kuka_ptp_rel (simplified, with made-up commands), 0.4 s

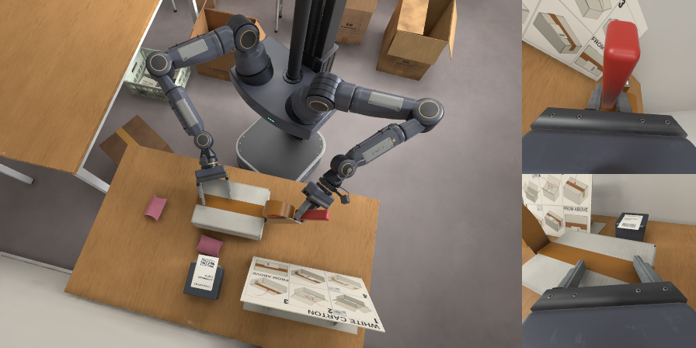R joints 18 83 50 94 5 -18 90, 577 139 118, 53 76 -37, 82 -57 0, 90. L joints 113 64 89 129 -142 21 -68, 438 423 198, 91 0 -41, 33 -59 74, 22. Torso joints 508. Base. Camera 688 476 1226, -25 -24 -94, -67 74 -1

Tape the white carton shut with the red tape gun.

R: PTP_REL {A1 -0.09, A2 -0.03, A3 -0.03, A4 -0.01, A5 0.06, A6 -0.04, A7 0.01}
L: PTP_REL {A1 -9.63, A2 -11.99, A3 2.12, A4 3.16, A5 3.76, A6 14.84, A7 2.03}
L: GRIP(0.0)
